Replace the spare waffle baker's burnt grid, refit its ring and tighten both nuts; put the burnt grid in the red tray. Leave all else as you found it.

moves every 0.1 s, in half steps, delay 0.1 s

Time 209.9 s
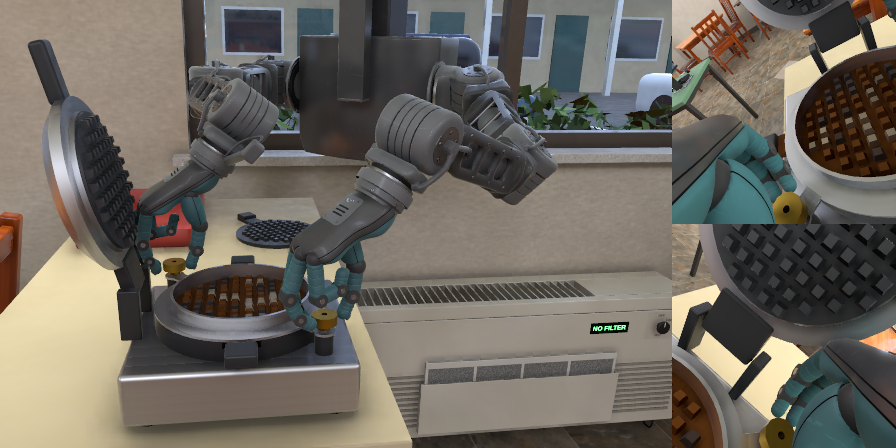C517 R449575445500600500403500478030t515524625i524569625m506569625r490541565e453526540 L500574406500600500592500538030t514476624i524431625m506431625r490460565e573545484

L500500500500508500500
hold
hold
Lt501500501
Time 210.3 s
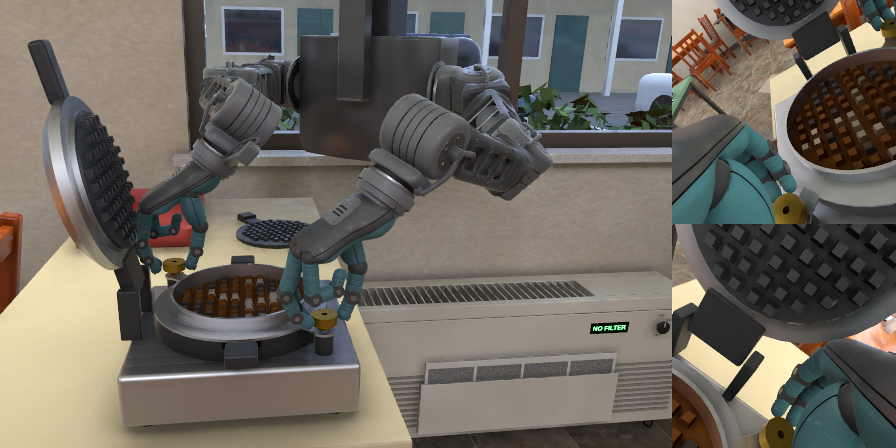C517 R449575445500600500402500481030t515524625i524569625m506569625r490541565e454526540 L500574406500600500594500535030t514476624i524431625m506431625r490460566e572545484

hold
Rt500505500i500496500m500496500r500500501 Lt500497500i500504500m500504500
Rm500495500 L500500500500498500500t500495500
R500500500500498500500t499500500i500496500 L500500500500496500500t500494500
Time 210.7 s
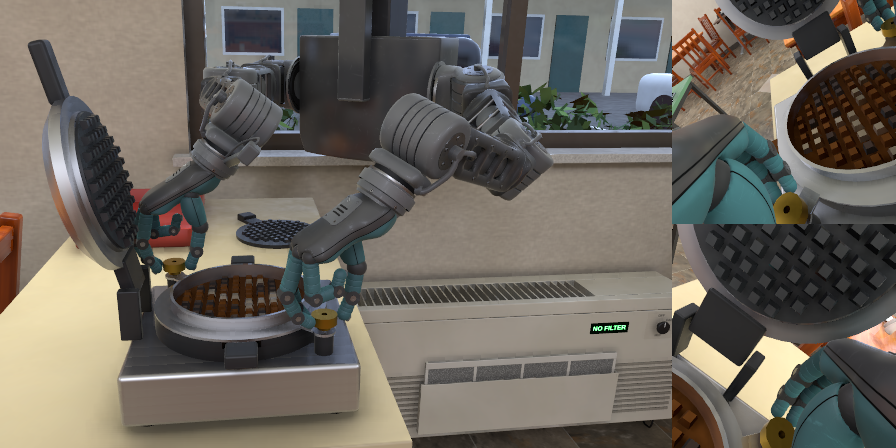C517 R450575445500600500402500480027t516525625i524567625m506568625r490541566e454526540 L500574406500600500594500535027t515475624i524433625m506432625r490460566e572545484

R500500500500496500500i500496500m500495500 L500502500500494500500t500499500i500499500m500499500
R500500500500494500500t500502499i500501500m500499500 L500502500500494500500t501493498i499503499m500503499r500500499
R500502500500494500500t501512497i500498499m500497498r500500499 L500500500500494500500t502484495i499507498m499508497r500500497
R502502500500492500500t501521495i499494498m499494497r500500497 L500500500500492500500t502477492i499511497m499511496
